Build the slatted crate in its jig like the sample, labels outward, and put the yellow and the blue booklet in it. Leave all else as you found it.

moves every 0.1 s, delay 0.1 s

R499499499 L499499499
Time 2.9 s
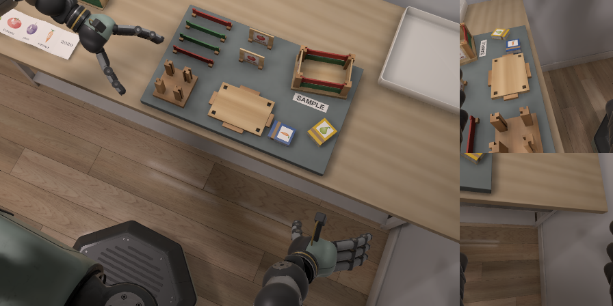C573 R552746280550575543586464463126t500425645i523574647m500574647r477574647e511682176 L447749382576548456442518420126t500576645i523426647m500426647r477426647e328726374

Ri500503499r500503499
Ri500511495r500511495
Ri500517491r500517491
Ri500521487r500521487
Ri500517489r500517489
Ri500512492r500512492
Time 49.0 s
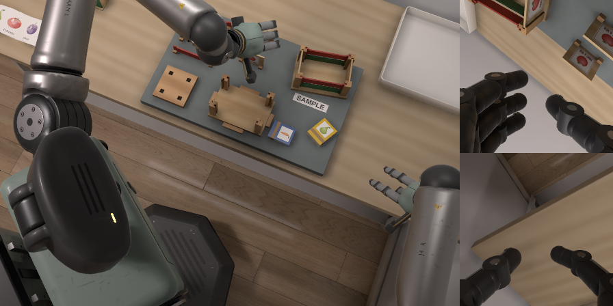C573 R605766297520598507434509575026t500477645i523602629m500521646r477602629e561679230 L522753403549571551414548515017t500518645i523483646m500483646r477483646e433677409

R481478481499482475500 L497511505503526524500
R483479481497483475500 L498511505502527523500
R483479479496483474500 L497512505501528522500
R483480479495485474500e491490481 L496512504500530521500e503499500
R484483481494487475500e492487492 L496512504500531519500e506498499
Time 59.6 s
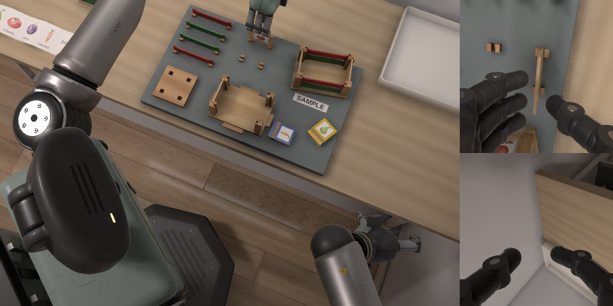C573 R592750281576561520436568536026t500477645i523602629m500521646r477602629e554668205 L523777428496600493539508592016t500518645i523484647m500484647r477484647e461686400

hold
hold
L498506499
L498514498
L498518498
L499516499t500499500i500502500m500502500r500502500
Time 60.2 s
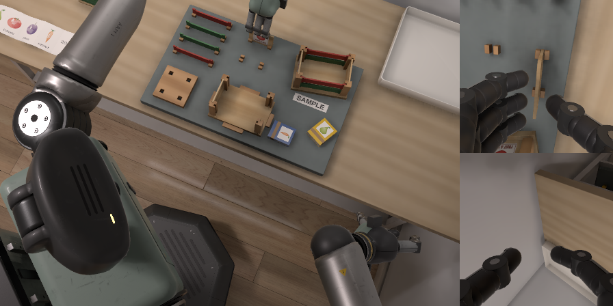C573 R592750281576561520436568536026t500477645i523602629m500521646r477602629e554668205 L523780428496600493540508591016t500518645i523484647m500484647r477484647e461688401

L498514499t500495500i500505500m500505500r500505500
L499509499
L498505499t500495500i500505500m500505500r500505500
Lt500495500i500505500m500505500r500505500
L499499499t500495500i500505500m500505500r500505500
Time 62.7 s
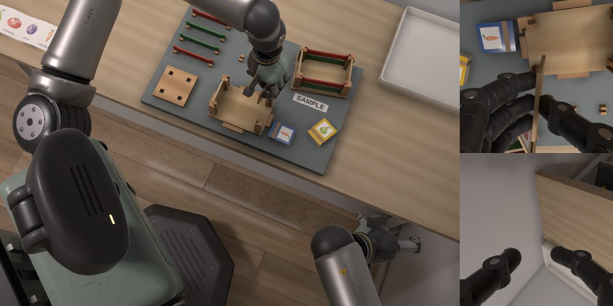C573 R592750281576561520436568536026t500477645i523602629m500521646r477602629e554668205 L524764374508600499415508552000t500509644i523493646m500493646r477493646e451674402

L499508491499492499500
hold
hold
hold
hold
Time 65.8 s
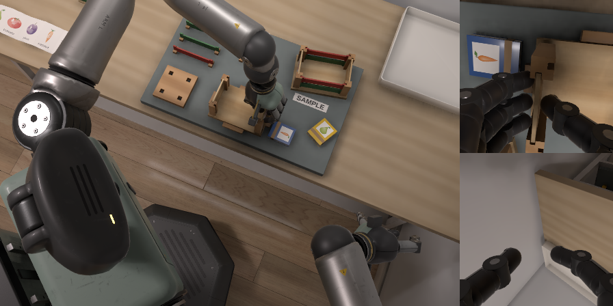C573 R592750281576561520436568536026t500477645i523602629m500521646r477602629e554668206 L524786368512599497409512539009t500514644i523487646m500487646r477487646e455686403

L499497500t500502500
L499488500
L498479501501501500500
L491476509501508500500
L483477519501516501500
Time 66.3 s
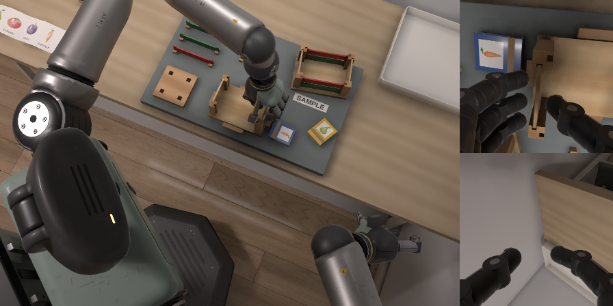C573 R592750281576561520436568536026t500477645i523602629m500521646r477602629e554668206 L524779369512599498410511541016t500518644i523484646m500484647r477484647e454684403

L475485529501524501500
L470494537501529501500e468494509
L468500541501531502500e469496508
L468501540501532502500e471499507
L468503540501532501500e470502507
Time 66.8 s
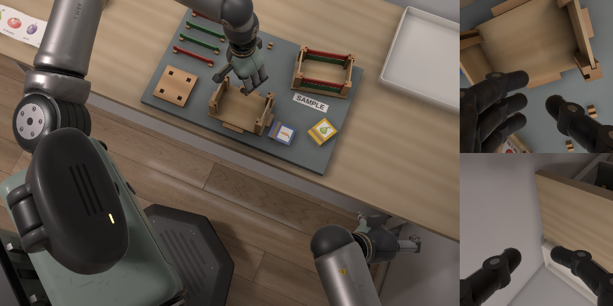C573 R592750281576561520436568536026t500477645i523602629m500521646r477602629e554668205 L509775387507600495440508580016t500518644i523484646m500484647r477484647e438680408

L468504539501532501500e474502505
L468504539501532501500e478501503
L468504540500532501500
L470505537499531500500
L471507536499530500500
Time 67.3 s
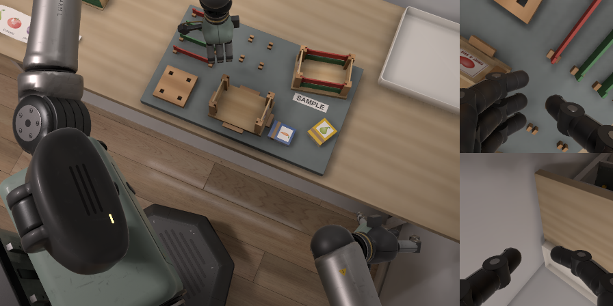C573 R592750281576561520436568536026t500477645i523602629m500521646r477602629e554668205 L492777409501600493496507600016t500518644i523484646m500484647r477484647e422681411

L473509534500527500500
L476512529500524500500e494509502
L482515521500518500500e498510502
L489515512500511500500e502509502
L495509505
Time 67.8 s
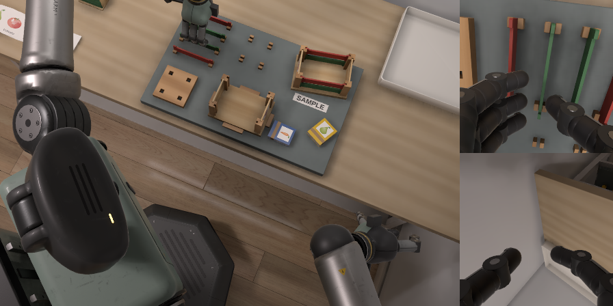C573 R592750281576561520436568536026t500477645i523602629m500521646r477602629e554668205 L480784425497600492537509592016t500518644i523484646m500484647r477484647e415685412

hold
hold
hold
hold
hold
hold
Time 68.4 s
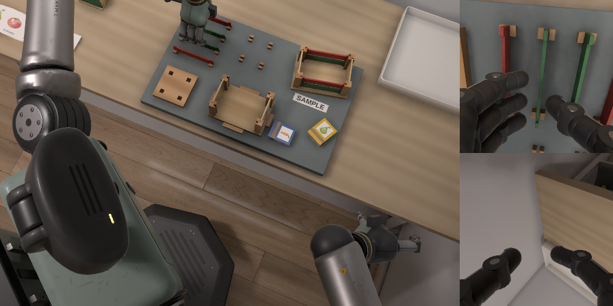C573 R592750281576561520436568536026t500477645i523602629m500521646r477602629e554668206 L479786426497600492539509591016t500518644i523484646m500484647r477484647e415687412

hold
L499506499501501501500
L499513500e506511502
L499516501
L498516501i500501500m500502500r500502500
L499513500t500496500i500505500m500505500r500505500
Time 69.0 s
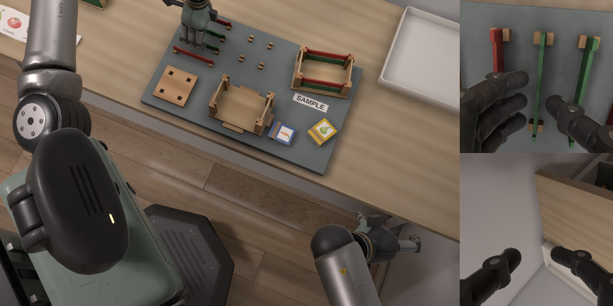C573 R592750281576561520436568536026t500477645i523602629m500521646r477602629e554668205 L479792427496600493540509591016t500518644i523484646m500484647r477484647e416690413

L499510499
Li500505500m500505500r500505500e502506501
L499500498t500496500i500505500m500505500r500505500
Lt500496500i500505500m500505500r500505500
Li500505500m500505500r500505500
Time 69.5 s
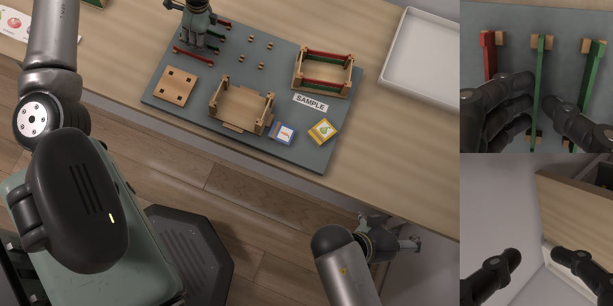C573 R592750281576561520436568536026t500477645i523602629m500521646r477602629e554668205 L479795427496600493540509591005t500513644i523490647m500490647r477491647e417693413

Lt500496501i500505500m500505500r500505500
Lt500496499i500502499m500502499r500503499
L500498500t500486493i500507496m500507496r500507496
L500489499t500478487i500511494m500512494r500512494
L501477497t500476485i500513493m500513493r500513493
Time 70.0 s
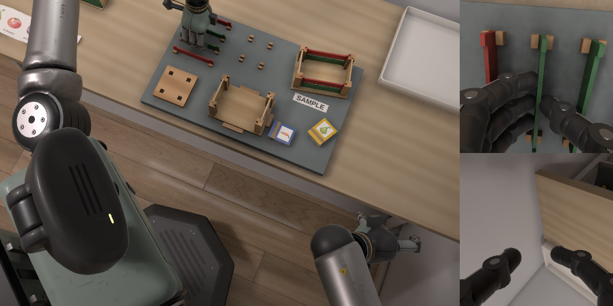C573 R592750281576561520436568536026t500477645i523602629m500521646r477602629e554668206 L479795427496600493540509591000t500510644i523493646m500493646r477494647e417693413

L509470488t500476486i500514494m500514493r500514493
L518469476
L525473468t500477487
L529478463500500501500
L531481461e531486495
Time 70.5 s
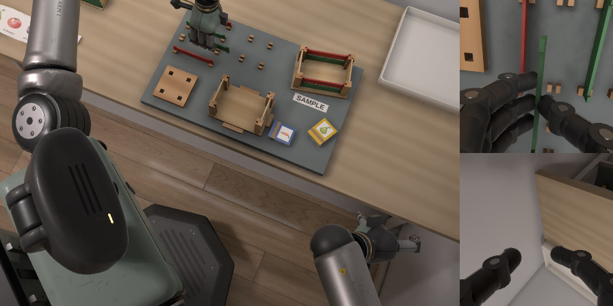C573 R592750281577561520436568536026t500477645i523602629m500521646r477602629e554668206 L487780416496600493540508591000t500509644i523494646m500494646r477494646e419688413

L532483460e534486493
L531485460e533487492
L529488462e534484489
L529492463e536485487
L526497467
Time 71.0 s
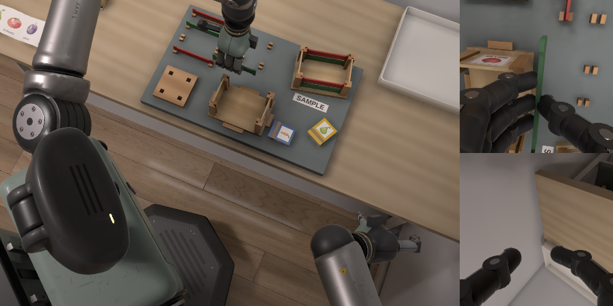C573 R592750281576561520436568536026t500477645i523602629m500521646r477602629e554668206 L505773395495600493540508591000t500509644i523494646m500494646r477494646e436679409

L520504475
L512509485
L505507493
hold
hold
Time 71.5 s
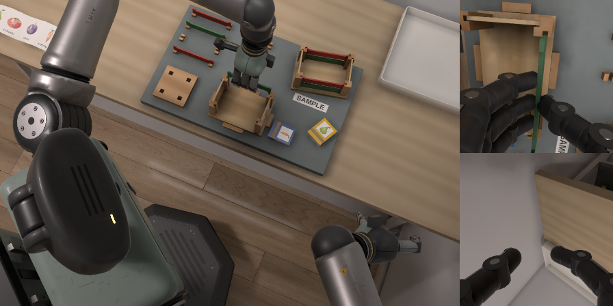C573 R592750281576561520436568536026t500477645i523602629m500521646r477602629e554668206 L513775385495600493540508591000t500509644i523494646m500494646r477494646e447679405

hold
hold
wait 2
L498500500
hold
hold
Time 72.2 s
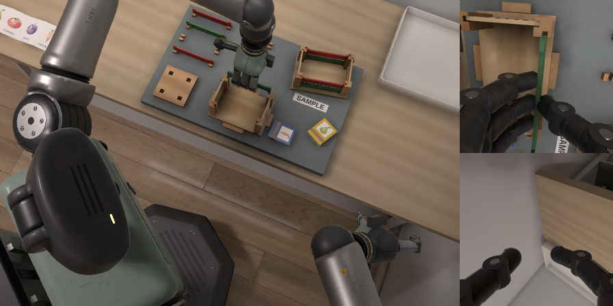C573 R592750281576561520436568536026t500477645i523602629m500521646r477602629e554668205 L513775385496600493540508591000t500509644i523494646m500494646r477494646e447679405

hold
L499501500498500501500
L499503500497500501500
L499503500
hold
